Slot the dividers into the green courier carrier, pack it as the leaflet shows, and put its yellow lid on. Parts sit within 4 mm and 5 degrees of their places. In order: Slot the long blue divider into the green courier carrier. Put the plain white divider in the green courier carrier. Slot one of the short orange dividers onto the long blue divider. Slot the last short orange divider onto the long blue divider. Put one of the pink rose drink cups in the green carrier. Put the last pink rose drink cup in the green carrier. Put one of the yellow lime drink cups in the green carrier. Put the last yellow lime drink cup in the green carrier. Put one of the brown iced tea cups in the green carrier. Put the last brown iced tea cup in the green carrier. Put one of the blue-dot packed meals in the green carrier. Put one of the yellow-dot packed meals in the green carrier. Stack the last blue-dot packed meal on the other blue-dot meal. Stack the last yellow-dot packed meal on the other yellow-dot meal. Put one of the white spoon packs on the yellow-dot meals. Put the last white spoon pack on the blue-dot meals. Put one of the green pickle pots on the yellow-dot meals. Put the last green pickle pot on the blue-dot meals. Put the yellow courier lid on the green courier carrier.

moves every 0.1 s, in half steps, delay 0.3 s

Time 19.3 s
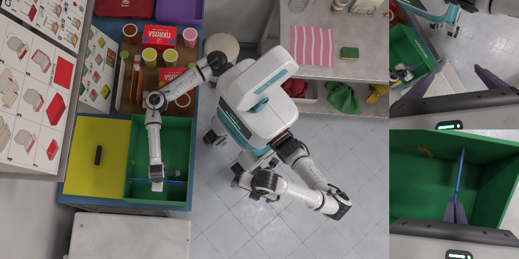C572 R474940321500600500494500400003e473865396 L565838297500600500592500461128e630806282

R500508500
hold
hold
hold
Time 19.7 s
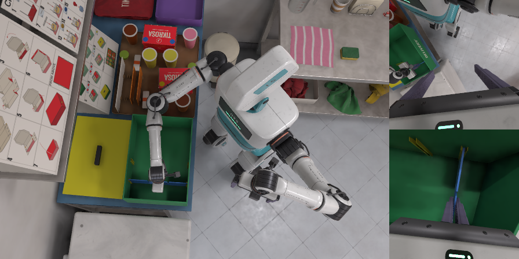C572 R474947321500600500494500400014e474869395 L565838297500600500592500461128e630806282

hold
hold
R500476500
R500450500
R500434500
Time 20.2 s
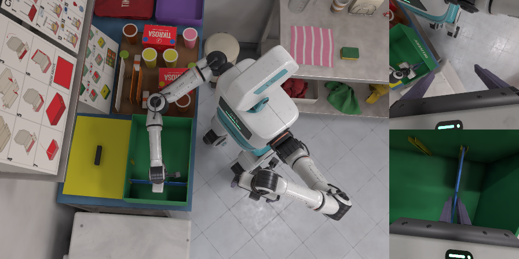C572 R474947321500600500494500400014e474869395 L565838297500600500592500461128e630806282

R499430504
R496422511
R490416522500502500500
R482426540500512500500
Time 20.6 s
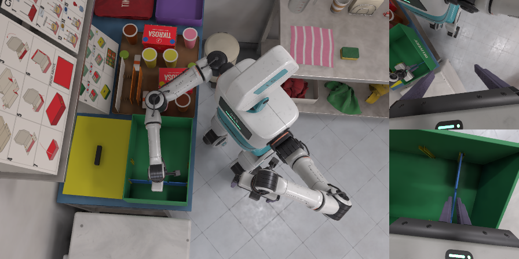C572 R474936321500600500493500400014e473864396 L565838297500600500592500461128e630806282

R474444555500522500503
R469460570503530499500
R464470583503534499505
R459478592501536498500
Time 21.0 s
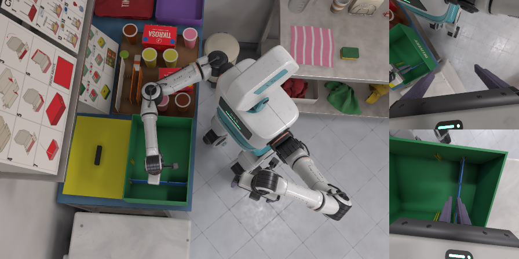C572 R471919328499600499487499401014e469856401 L565838296500600500592500461128e630806282

R457488597500534500507
R456496599502532501500
R456498599503532499500
R454500600501534498500
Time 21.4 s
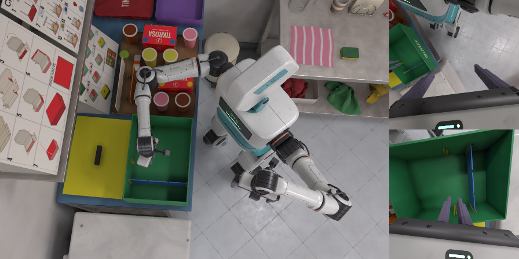C572 R462913349499600499460499408021e461853424 L565838297500600500592500461128e630806282

R454502600501536498503
R456500599503536499500
R456500599502534501500
R456500599500534500500
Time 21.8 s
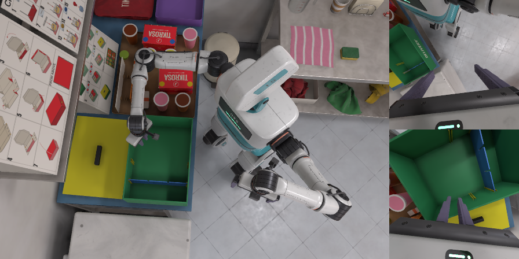C572 R452913371500600499437499422024e461854445 L565838297500600500592500461128e630806282

R456500601501536498500
R454500600503536499500
R454500598502534501500
R454500598502534501500e530492564
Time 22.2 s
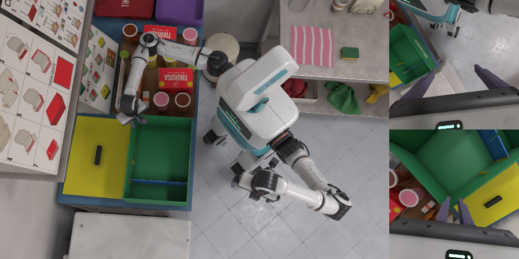C572 R442913393500600499419500441024e465854464 L565838297500600500592500461128e630806282

R456500601500534500500
R456502599500530500500
R454504598502526501500
R454504598502526501500
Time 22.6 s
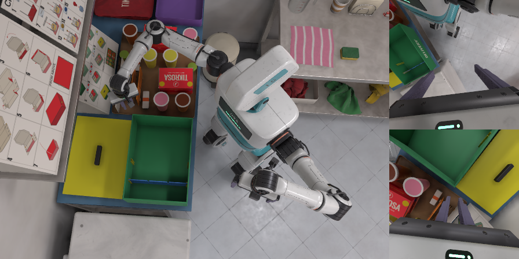C572 R434913412500600500408500462024e470854475 L565837297500600500592500460128e630805282

R457506597502528501500
R460510588502530501500
R465514575500532500500
R476518551500528500500
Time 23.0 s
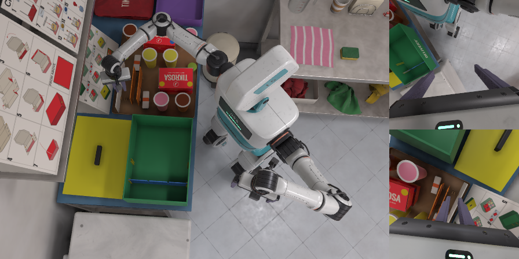C572 R423914436500600500401500485024e478854486 L565838297500600500592500461128e630805282

R487520531501520503500
R493514513501510503500
R499506504
hold
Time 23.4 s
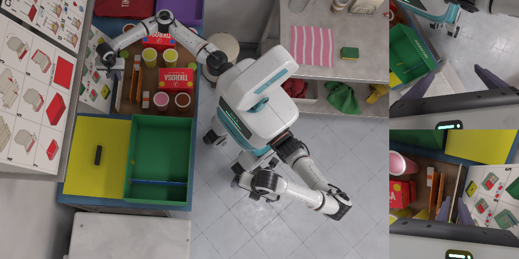C572 R418917448501600500400501503024e480854489 L565838297500600500592500461128e630805282

hold
hold
R501522498
R499546497
R501558498
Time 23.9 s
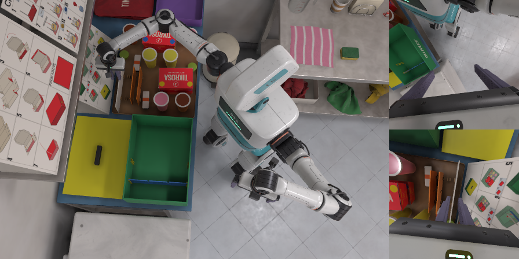C572 R417918449500600500400500506024e481854489 L565838297500600500592500461128e630805282

R500560500
R500560500500500500500
R500560500
R500558500
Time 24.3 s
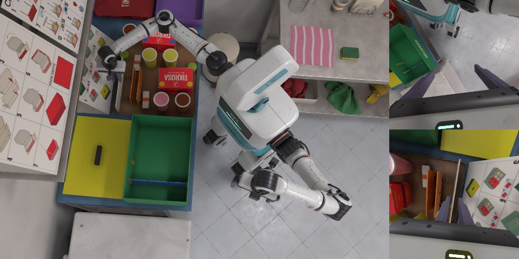C572 R417928449500600500400500506024e480856489 L565838297500600500592500461128e630805282

R500554500
R500544500
R500530500500500500476
R500516500
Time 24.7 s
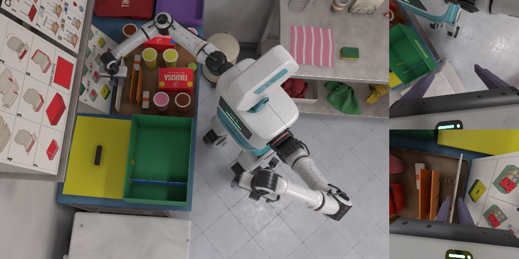C572 R417940449500600500400500506024e479857488 L565838297500600500592500461128e630805282

R500506500
R500502500
hold
hold
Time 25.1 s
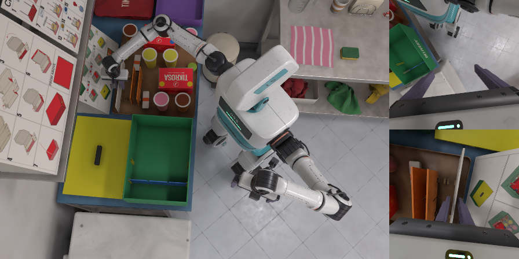C572 R417947449500600500400500506024e479859486 L565838297500600500592500461128e630805282

hold
hold
R500476500
R500448500
R500424500
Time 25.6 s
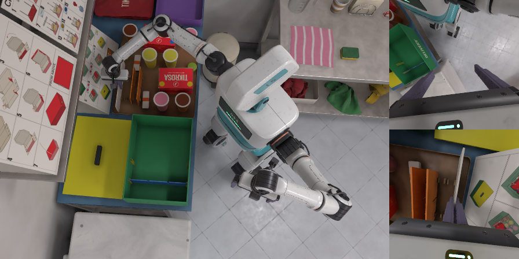C572 R417947449500600500400500506004e479859486 L565838297500600500592500461128e630805282

R501414498
R503402492
R507396486
R516398474
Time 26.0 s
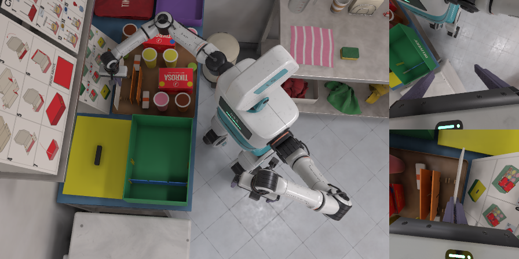C572 R417932448500600500400500506004e480856489 L565838297500600500592500461128e630805282

R522408461500498500500e491482490 Le502500501
R529424449500486500500
R533440442501476498500
R536456434501468498500
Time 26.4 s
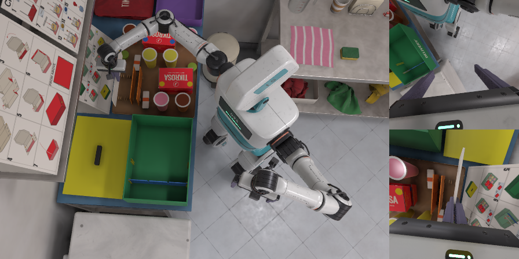C572 R420911443500600500400499506004e480853488 L565838297500600500592500461128e630805282

R541466426500464500500
R547478415500462500500
R551488410501464498500
R552496406499466497500
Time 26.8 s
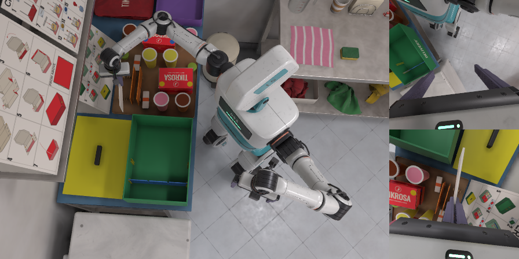C572 R427901431499600500401500487004e477852485 L565838297500600500592500461128e630805282

R553500404498466499500e472492452
R555500405498466499500
R555498405498466499500
R553500404500466500500
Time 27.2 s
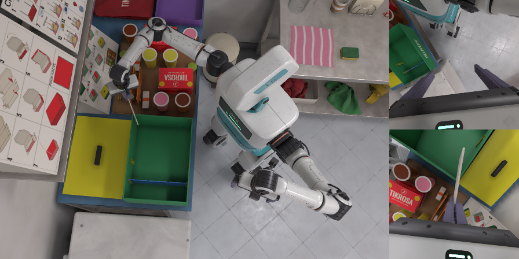C572 R438898411500600501408500460004e471851477 L565838296500600500592500461128e630805282

R553500404500466500500
R553498404498466499500
R553498404498466499500e483488417
R553500404498470499500
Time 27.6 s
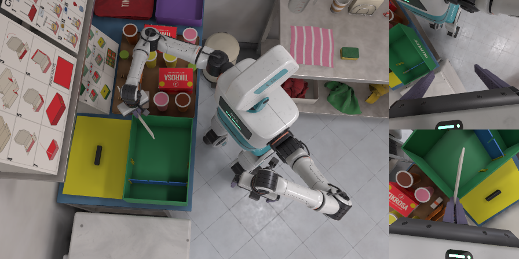C572 R452898387499600501424500435004e463850459 L565838297500600500592500461128e630805282

R553500404500474500500
R553502404498476499500
R552506406498474499500
R549510416498470499500
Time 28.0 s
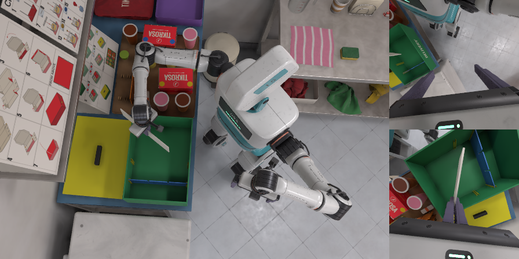C572 R462898369499600500439500421004e461848444 L565838297500600500592500461128e630805282

R542514430500468500500
R528518451499474502500
R514518471497480501500
R507514487
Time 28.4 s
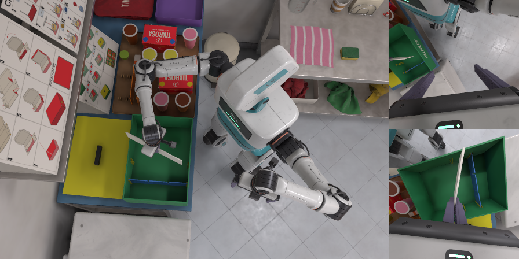C572 R473900350500600501457500410004e461848424 L565838296500600500592500461128e630805282

hold
R500502500
hold
hold
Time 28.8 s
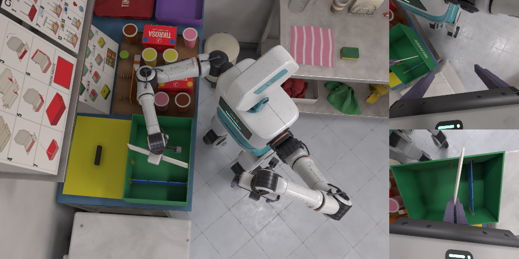C572 R476903344499600500468500405004e463849417 L565838297500600500592500460128e630805282

hold
R499514502
R499530502501500498500
R500540500
R500540500500496500500
R499536502500482500500
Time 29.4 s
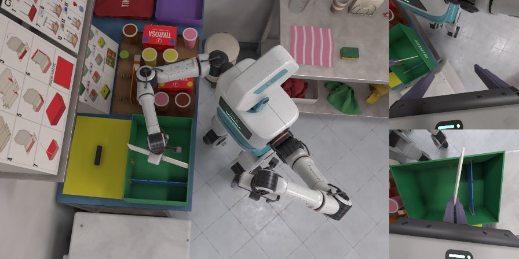C572 R476905344499600500468500405004e463851417 L565838297500600500592500461128e630805282

R501534504500470500500
R501532504500468500500
R501532503500470500500
R502528501500482500500
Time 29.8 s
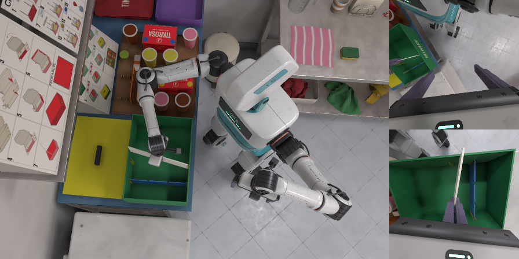C572 R476914344500600500477500403004e462855418 L565838297500600500592500461128e630805282

R500526500
R500526500
R500530500
R500540500
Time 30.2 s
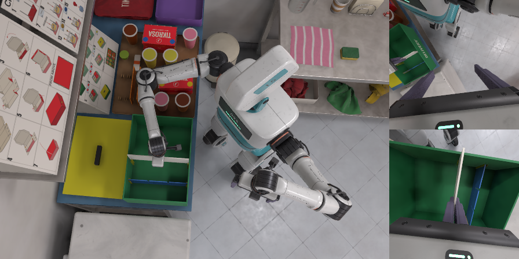C572 R476920345500600500494500400004e462857418 L565838297500600500592500461128e630805282

R500552500
R500558500
R500560500
R500556500
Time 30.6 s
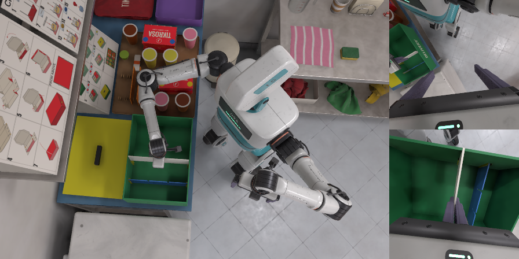C572 R476928345500600500494500400004e463862419 L565838297500600500592500461128e630805282

R500552500
R500542500
R500528500500500500511
R500516500
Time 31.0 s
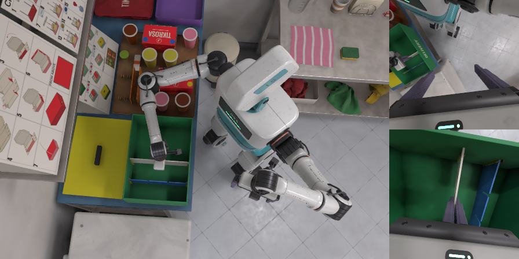C572 R476941345500600500494500400004e464868418 L565838297500600500592500461128e630805282

R500508500
hold
hold
hold
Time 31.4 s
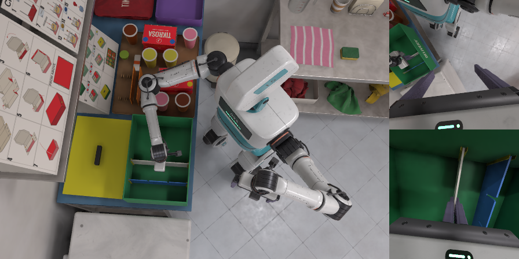C572 R476947345500600500494500400004e464870418 L565838297500600500592500461128e630805282

hold
hold
hold
R500476500
R500450500
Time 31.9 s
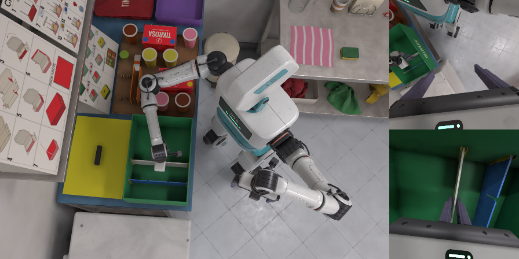C572 R476947345500600500494500400015e464870418 L565838297500600500592500461128e630805282

R498436499
R499432502
R496430511
R493434521500502500500
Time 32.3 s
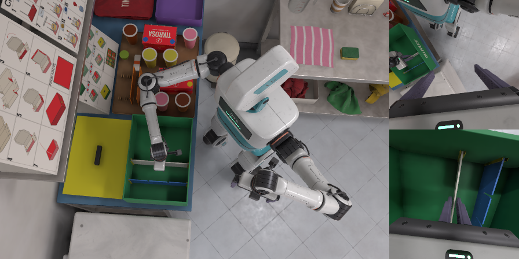C572 R476940345500600500494500400015e464868419 L565838297500600500592500461128e630805282

R487446531500514500500
R483458541500526500500
R478468551500534500500
R473474563502536501500
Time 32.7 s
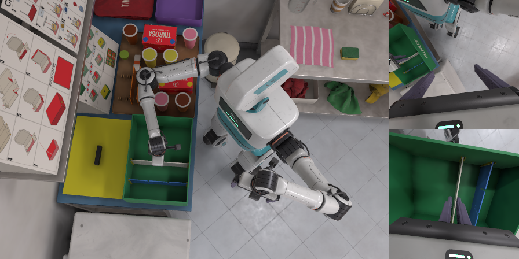C572 R475925348500600500492500400015e462861421 L565838297500600500592500461128e630805282

R469478574503536499500
R464480583501536498500e501486581
R462484588500534500500e507488589
R462490590500534500500e512488591
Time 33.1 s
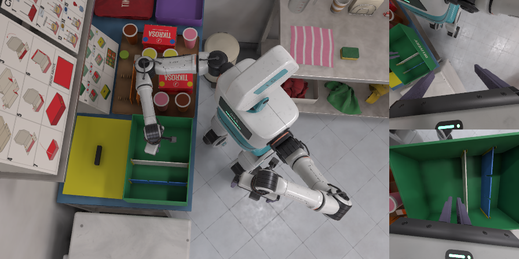C572 R470918360499600500467500406015e460858433 L565838297500600500592500461128e630805282

R465494587503534499500e517492584
R467492582503536499500
R466494579502536501500
R465496581500536500500
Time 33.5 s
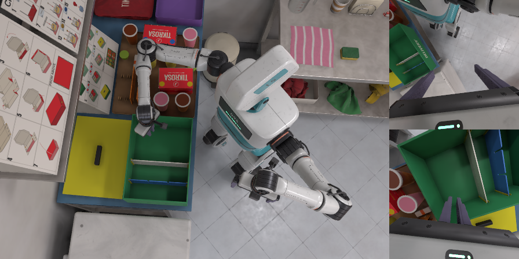C572 R461915382500600500441500420015e463855457 L565838297500600500592500461128e630806282

R467494582500536500500
R467494580502536501500
R466494579502534501500
R465494581500534500500
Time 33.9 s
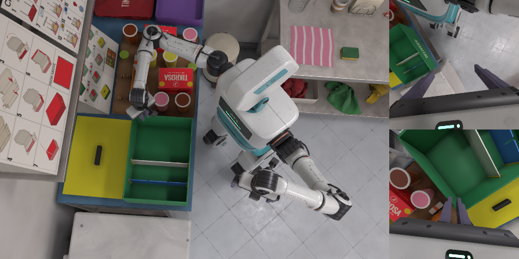C572 R454914397500600499423500436015e467855469 L565838297500600500592500461128e630805282

R462496588500534500500
R460498594502534501500
R462502590502534501500
R465506585500534500500
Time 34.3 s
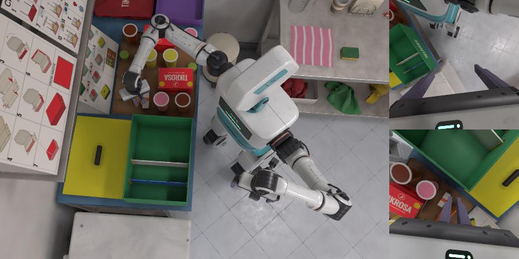C572 R446913415500600499409499459015e475854483 L565838296500600500592500461128e630805282

R469510574500536500500
R473516563502536501500
R478524550502530501500
R485528537502524501500
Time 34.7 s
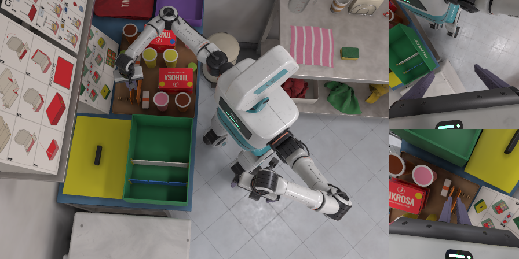C572 R439913435500600499401500484015e484853493 L565838297500600500592500461128e630805282

R489530524500514500500
R493528513
R499518504
R500508500
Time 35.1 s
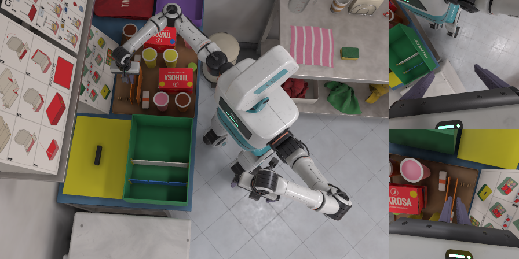C572 R434919444500600500400500505015e488853496 L565838297500600500592500461128e630805282

hold
hold
hold
R501526498
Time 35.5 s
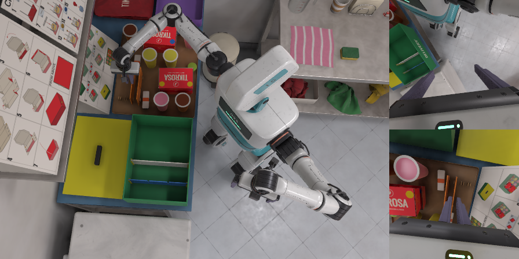C572 R434922446500600500400500506015e489853497 L565838297500600500592500461128e630805282

R501552498
R503564499
R500564500
R500564500
R500562500
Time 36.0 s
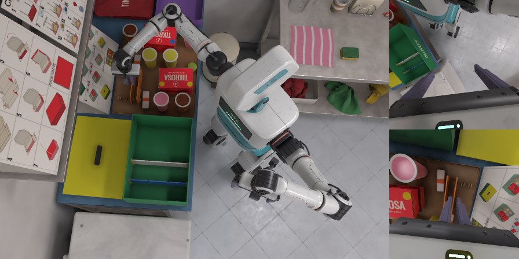C572 R434929445500600500400500506015e488854496 L565838297500600500592500461128e630805282

R500552500
R500536500502500501486
R500520500
hold
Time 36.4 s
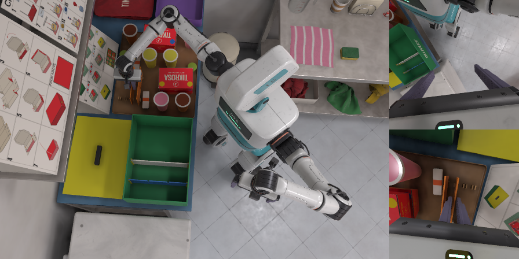C572 R434942445500600500400500506015e487855495 L565838297500600500592500461128e630805282

hold
R500500500
hold
hold
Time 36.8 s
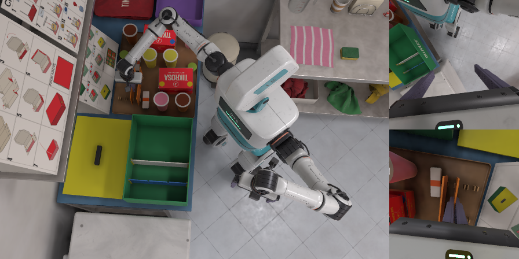C572 R434947445500600501400500506004e486856494 L565838296500600500592500461128e630805282

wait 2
R500476500
R500450500
R500428500
R501418498
R500406494
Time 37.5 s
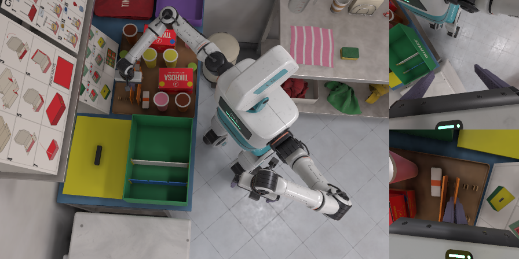C572 R434942445500600501400500506003e487855495 L565838297500600500592500461128e630805282

R503400486
R507400473
R510406459
R513418441500498500500e465496468
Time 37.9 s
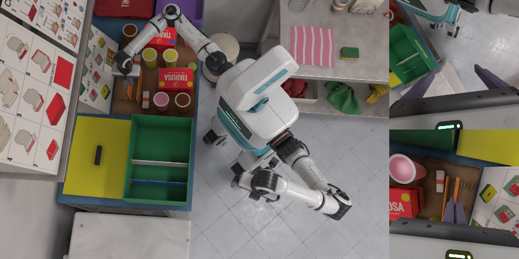C572 R434922444499600500400499506003e488853496 L565838297500600500592500461128e630805282

R514432424500496500500e458490457 Le500498500
R517450411501494498500
R520464403501492498500
R522482397500492500500
